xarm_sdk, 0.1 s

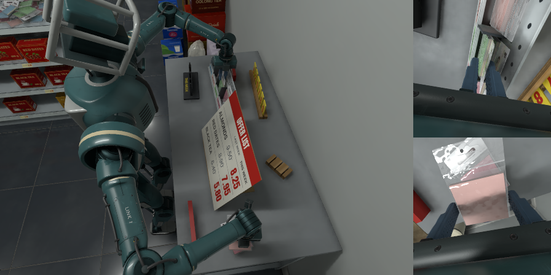R 401 -436 90, 0 1 -100, 98 -17 0, 82. L 480 348 135, -7 1 -100, 100 0 -7, 14. Base. Camera 259 -604 993, 8 56 -82, 99 -14 0
right.set_servo_cartesian([400.8, -435.5, 89.9, 180.0, -0.3, 80.0])
right.set_gripper_position(636)
left.set_servo_cartesian([479.8, 348.0, 134.8, -176.0, -0.4, 90.0])
left.set_gripper_position(105)
base.move(0.0, 0.0, 0.0)

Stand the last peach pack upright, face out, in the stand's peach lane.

right.set_servo_cartesian([384.7, -425.0, 111.9, 180.8, -3.1, 80.7])
right.set_gripper_position(528)
left.set_servo_cartesian([479.4, 344.5, 151.7, -175.9, -0.1, 91.0])
